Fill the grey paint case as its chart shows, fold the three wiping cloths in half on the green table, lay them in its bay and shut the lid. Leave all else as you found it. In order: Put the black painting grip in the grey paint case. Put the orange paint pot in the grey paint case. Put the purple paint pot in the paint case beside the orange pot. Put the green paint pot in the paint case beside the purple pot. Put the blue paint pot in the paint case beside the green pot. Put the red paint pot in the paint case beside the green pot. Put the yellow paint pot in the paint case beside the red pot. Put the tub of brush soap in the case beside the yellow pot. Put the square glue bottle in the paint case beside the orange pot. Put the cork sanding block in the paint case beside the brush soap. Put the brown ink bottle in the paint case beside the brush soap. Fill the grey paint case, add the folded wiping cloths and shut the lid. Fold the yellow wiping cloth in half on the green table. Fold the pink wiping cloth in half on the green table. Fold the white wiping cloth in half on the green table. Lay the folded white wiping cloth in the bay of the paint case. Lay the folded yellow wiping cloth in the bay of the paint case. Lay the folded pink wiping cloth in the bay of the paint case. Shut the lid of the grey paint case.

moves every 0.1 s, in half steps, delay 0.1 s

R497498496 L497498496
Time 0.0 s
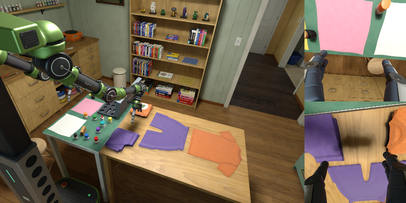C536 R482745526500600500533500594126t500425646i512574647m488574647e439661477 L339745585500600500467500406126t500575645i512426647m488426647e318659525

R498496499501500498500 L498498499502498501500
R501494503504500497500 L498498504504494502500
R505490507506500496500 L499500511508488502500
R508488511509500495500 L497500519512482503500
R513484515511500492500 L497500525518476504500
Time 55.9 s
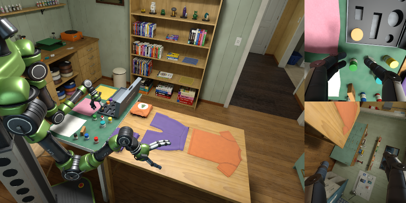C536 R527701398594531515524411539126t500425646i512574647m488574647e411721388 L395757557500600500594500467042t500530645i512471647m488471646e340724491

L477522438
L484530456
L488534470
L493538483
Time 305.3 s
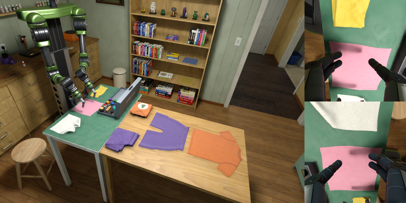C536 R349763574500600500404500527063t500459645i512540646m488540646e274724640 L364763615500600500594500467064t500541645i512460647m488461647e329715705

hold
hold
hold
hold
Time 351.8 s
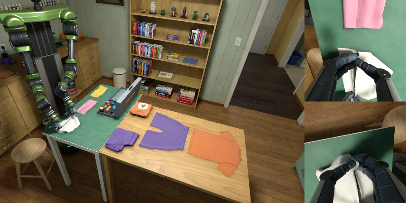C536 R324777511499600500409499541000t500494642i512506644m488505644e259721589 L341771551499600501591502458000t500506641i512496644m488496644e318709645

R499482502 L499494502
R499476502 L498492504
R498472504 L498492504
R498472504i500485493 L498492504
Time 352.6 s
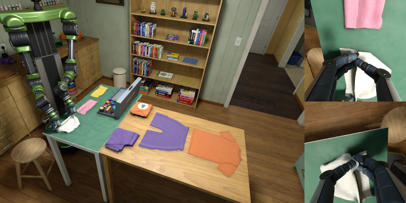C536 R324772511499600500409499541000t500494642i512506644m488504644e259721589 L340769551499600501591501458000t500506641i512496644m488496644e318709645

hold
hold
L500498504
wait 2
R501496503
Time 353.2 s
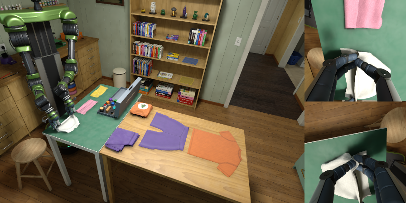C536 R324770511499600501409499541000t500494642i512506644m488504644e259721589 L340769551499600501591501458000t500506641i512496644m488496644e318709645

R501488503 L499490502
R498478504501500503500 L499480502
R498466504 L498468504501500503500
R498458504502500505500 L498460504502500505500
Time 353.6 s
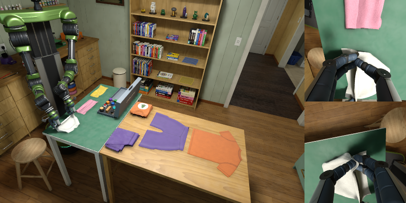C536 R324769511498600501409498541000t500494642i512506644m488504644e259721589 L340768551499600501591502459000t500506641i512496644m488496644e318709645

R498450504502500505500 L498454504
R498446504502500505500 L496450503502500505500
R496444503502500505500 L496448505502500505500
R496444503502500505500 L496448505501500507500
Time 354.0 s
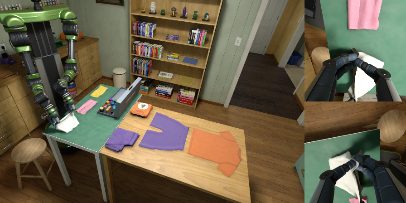C536 R324762512496600502409496541000t500494642i512506644m488504644e260720588 L340761552496600502591504459000t500506641i512496644m488496644e318709644

R494444504503500508500 L495448506503500508500
R493446505503500508500 L493450505503500508500
R490448506503500508500 L490450506505500509500
R488450505503500508500 L488452507505500509500
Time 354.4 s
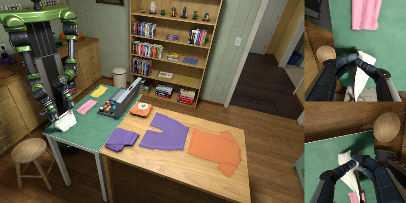C536 R323754512492600503409492541000t500494642i512506644m488504644e262719586 L339753552492600503591508459000t500506641i512496644m488496644e319708643

R487452509504500511500 L485452508505500509500
R485452508504500511500 L482452509504500511500
R485452508504500511500 L481454511504500511500
R485454508504500511500 L481454511504500511500
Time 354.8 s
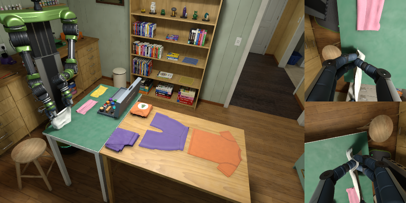C536 R321747513487599505410487541000t500494642i512506644m488504644e264718584 L337746553487599505590514459000t500506641i512496644m488496644e319707642

R484454510504500511500 L481456511504500511500
R484458510504500511500 L482458509504500511500
R487462509503500508500 L485462508
R488468507503500508500 L488468507503500508500
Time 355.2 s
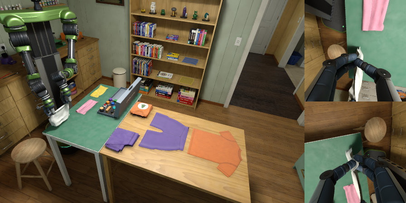C536 R318740514482598506411481541000t500494642i512506644m488504644e265717581 L334740554482598507589519459000t500506641i512496644m488496644e319706640

R493478505
L496486505
L498494504
hold
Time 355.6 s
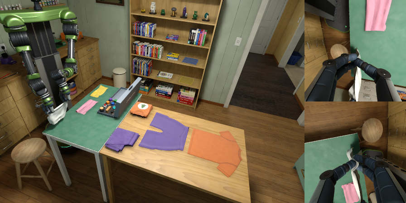C536 R317737514480598507411478540000t500494642i512506644m488504644e267716580 L332737554479598508589522460000t500506641i512496644m488496644e319705639

hold
hold
hold
hold
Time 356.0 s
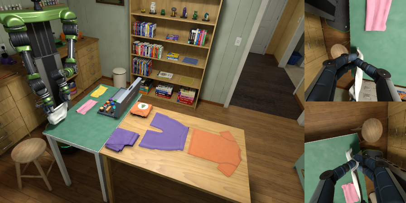C536 R317737514479598508411478540000t500494642i512506644m488504644e267716580 L332736554479597508589522460000t500506641i512496644m488496644e319705639

hold
hold
hold
hold
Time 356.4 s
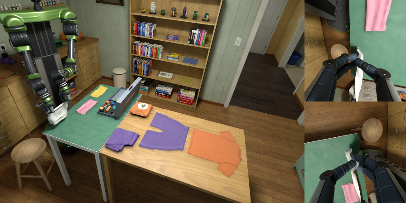C536 R317737514479598508411478540000t500494642i512506644m488504644e267716580 L332736554479597508589522460000t500506641i512496644m488496644e319705639

hold
hold
hold
hold
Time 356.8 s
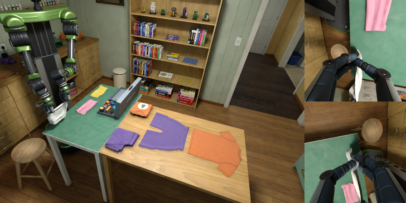C536 R317737514479598508411478540000t500494642i512506644m488504644e267716580 L332736554479597508589522460000t500506641i512496644m488496644e319705639

hold
hold
R498504504 L501504503
R498512504 L501510503
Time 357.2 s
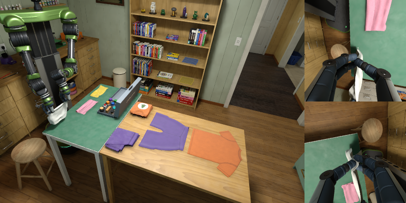C536 R317737514479598508411478540000t500494642i512506644m488504644e267716580 L332736554479597508589522460000t500506641i512496644m488496644e319705639

R498520504 L501516503
R501526503 L501522503
R501532503 L501524503498500499500
R501534503 L504528502
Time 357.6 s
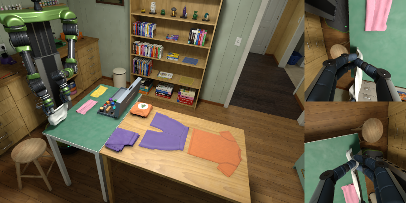C536 R317740514479598508411478540000t500494642i512506644m488504644e266717581 L333739554479597508589522460000t500506641i512496644m488496644e319705640

R504534502 L507528499
R508534502 L510530498
R514532498 L515530496
R517532497 L520532496
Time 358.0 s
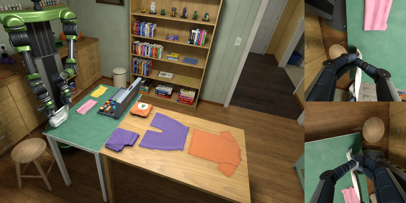C536 R318745514479598508411478540000t500494642i512506644m488504644e265717582 L334744554479598507589522459000t500506641i512496644m488496644e320706641

R521532494 L525532494
R521530494 L528532493
R523530494 L528532493
R522530495 L528532493
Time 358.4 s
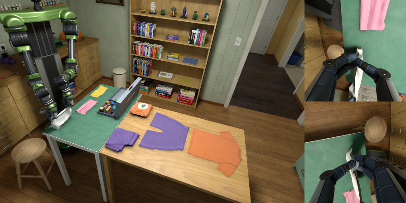C536 R320750513479598508411478540000t500494642i512506644m488504644e266717582 L337748553479598507589522459000t500506641i512496644m488496644e321706640

R523530494498500499500 L528532493
R522530495 L528532493
R523530494 L528532493
R525528494 L528532493
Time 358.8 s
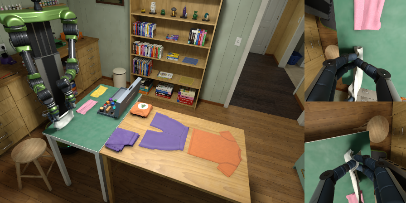C536 R324756512479598507411478540000t500494642i512506644m488504644e268717581 L341754551479598507589522459000t500506641i512496644m488496644e323705639

R525528494 L528532493
R525528494 L528530493
R525530494 L529530492
R528530493 L529530494
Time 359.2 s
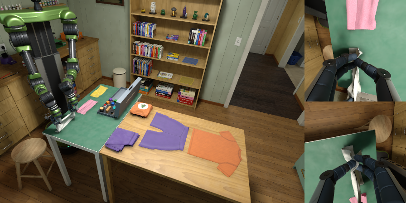C536 R328760510479598507411478540000t500494642i512506644m488504644e269716580 L346759550479598508589522459000t500506641i512496644m488496644e325703638

R529528492 L529530494
R530528493 L528530493
R530528493 L529530492
R528528493 L529530492
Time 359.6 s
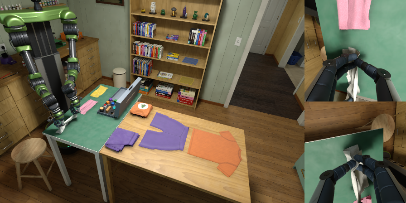C536 R332765509479598507411478540000t500494642i512506644m488504644e272714578 L350764548479598507589522459000t500506641i512496644m488496644e327701636

R529526492 L530530493
R528526493 L528528493
R526524493 L525526494
R525522494 L522524495
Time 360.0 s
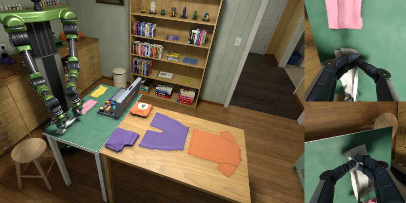C536 R337770507479598507411478540000t500494642i512506644m488504644e275712576 L355769546479598507589522459000t500506641i512496644m488496644e329698633

R522520495 L522520495
R520516496 L519518498
R517514497 L516514499
R512510497 L513512500
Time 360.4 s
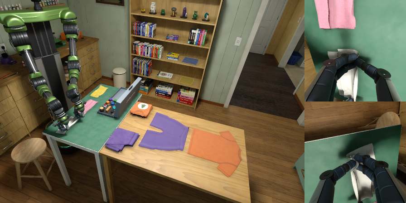C536 R340773506479598507411478540000t500494642i512506644m488504644e278710574 L358773545479598507589522459000t500506641i512496644m488496644e331695630

R509506500
L504502500
hold
hold
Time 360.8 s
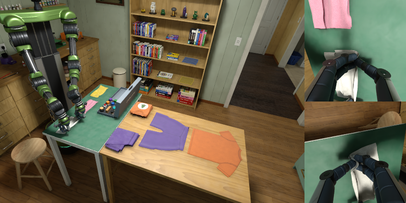C536 R342774505479598507411478540000t500494642i512506644m488504644e279709573 L359774545479598507589522459000t500506641i512496644m488496644e332693629

R499498502
hold
L500498504
hold
R496494505 L496494505
R490486506 L490486506
R482476509 L481474511
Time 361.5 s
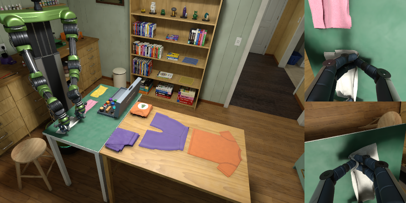C536 R342774505479598507411478540000t500494642i512506644m488504644e279709573 L360774545479598507589522459000t500506641i512496644m488496644e332693629

R475468510 L473466514
R470460512 L468458515
R466458515 L463454516
R466454515 L463452517
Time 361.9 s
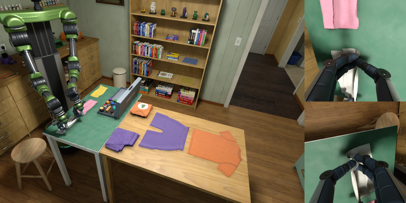C536 R338770507480598507411479540000t500494642i512506644m488504644e277711575 L356769546480598507589521459000t500506641i512496644m488496644e330697632

R465454516 L463450517
R466452515 L461452516
R466454515 L462450515
R466454515 L463452516
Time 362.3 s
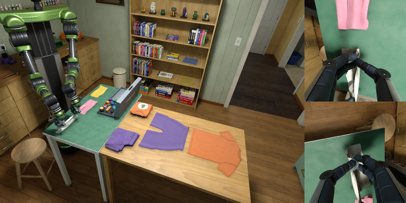C536 R334764508480598507411479540000t500494642i512506644m488504644e273713577 L351763548480598507589521459000t500506641i512496644m488496644e327701636

R467456513 L463452516
R466456515 L463454516
R467456513 L463456516
R469456514 L466454515
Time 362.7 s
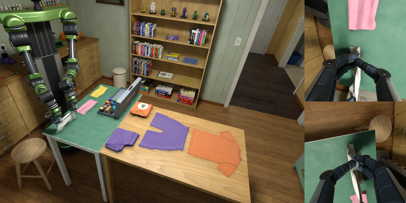C536 R329757510480598507411479540000t500494642i512506644m488504644e270715579 L345756550480598507589521459000t500506641i512496644m488496644e324704638

R469456514 L466456515
R469458514 L465456516
R469458514 L466458515
R471462513 L469460514
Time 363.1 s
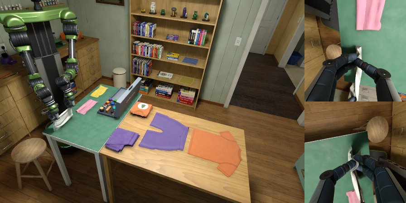C536 R323750512480598507411479540000t500494642i512506644m488504644e268716581 L339748552480598507589522459000t500506641i512496644m488496644e322705640

R475466510 L474464512
R480476508 L480472510
R488484505
hold
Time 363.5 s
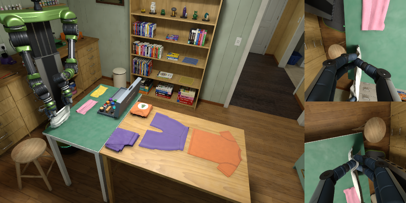C536 R320745513480598507411479540000t500494642i512506644m488504644e266717581 L335743553480598507589522459000t500506641i512496644m488496644e320706640

hold
hold
hold
hold
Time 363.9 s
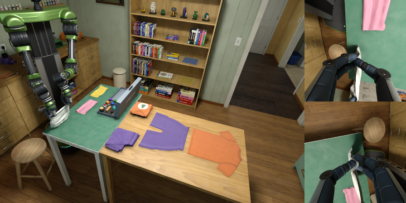C536 R319745513479598507411478540000t500494642i512506644m488504644e266717581 L335743554479598507589522459000t500506641i512496644m488496644e320706640

R504500502 L504500502
R506504501 L509504500
R512508499 L514506498
R515510496 L517508497
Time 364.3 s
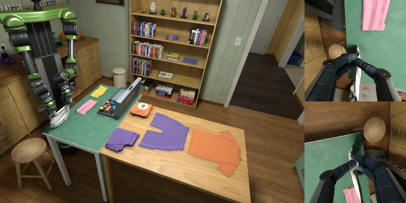C536 R320745513479598507411478540000t500494642i512506644m488504644e266717581 L335743553479598507589522459000t500506641i512496644m488496644e320705640

R520512496 L521510494
R520514496 L522510495
R522514495 L525512494
R522514495 L525512494
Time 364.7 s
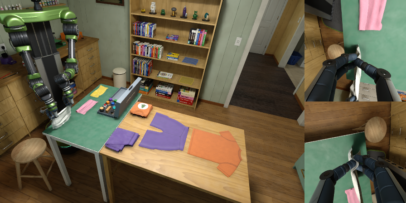C536 R322747512479598507411478540000t500494642i512506644m488504644e268716580 L338745552479598507589522459000t500506641i512496644m488496644e322705639

R525512494 L528512493
R525514494 L528512493
R526514493 L528512493
R526514493 L528514493
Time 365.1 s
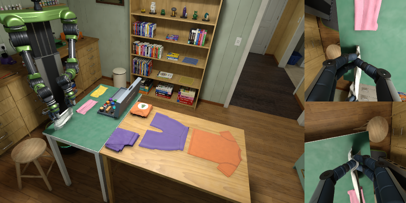C536 R326750511479598507411478540000t500494642i512506644m488504644e270715579 L343747551479598507589522459000t500506641i512496644m488496644e323704638

R528514493 L528514493
R528514493 L530516493
R527518495 L530518493
R528518493 L528520493
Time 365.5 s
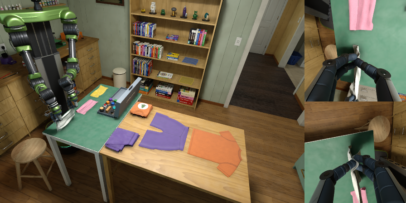C536 R330752509479598507411478540000t500494642i512506644m488504644e272714578 L347749549479598507589522459000t500506641i512496644m488496644e325702637

R528520493 L528522493
R526522493 L528524493
R526524493 L528526493
R526524493 L528526493
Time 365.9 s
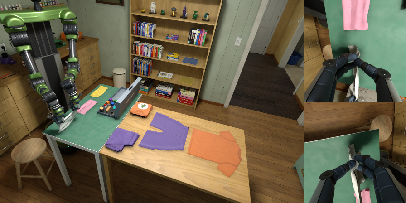C536 R335756508479598507411478540000t500494642i512506644m488504644e274712576 L351753548479598507589522459000t500506641i512496644m488496644e327701635

R525524494 L528526493
R525526494 L526526493
R522526495 L525528494
R522526495 L522530495
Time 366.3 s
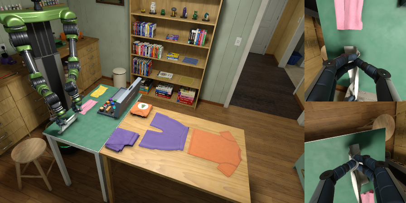C536 R339760507479598507411478540000t500494642i512506644m488504644e277711574 L356758546479598507589522459000t500506641i512496644m488496644e329699634

R520526496 L522532495
R518528495 L520532496
R518528495 L520532496
R518528495 L520532496
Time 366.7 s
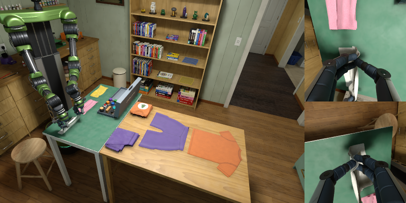C536 R342765506479598507411478540000t500494642i512506644m488504644e279709573 L359763545479598508589522459000t500506641i512496644m488496644e331696632

R517526497 L518530495
R514526498 L517530497
R514524498 L514530498
R512522497 L514526498
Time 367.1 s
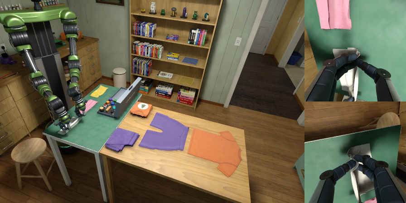C536 R344769505479598507411478540000t500494642i512506644m488504644e281707571 L362768544479598507589522459000t500506641i512496644m488496644e333693629

R512520499 L512526499
R511520501 L511522501
R509516500 L508518502
R506514501 L507514504
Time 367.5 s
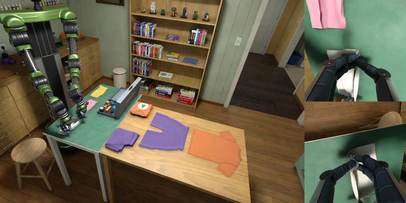C536 R346772504479598507411478540000t500494642i512506644m488504644e282706570 L364772543479598507589522459000t500506641i512496644m488496644e335689626

R504506500 L504508502
hold
hold
hold
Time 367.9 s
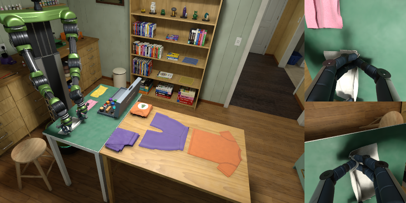C536 R347774504479598507411478540000t500494642i512506644m488504644e283705569 L365774543479598507589522459000t500506641i512496644m488496644e336686624

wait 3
L499496506
hold
L498496508
hold
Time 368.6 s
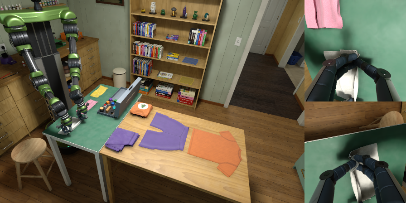C536 R347774504479598507411478540000t500494642i512506644m488504644e283705569 L365774543479598507589522459000t500506641i512496644m488496644e336686624

hold
hold
hold
R501498503499500497500t500517491m500486493 L500496504499500497500
R501496503498500495500t500504497i500498498m500499498 L500496504498500495500t500497498i500500499m500501499
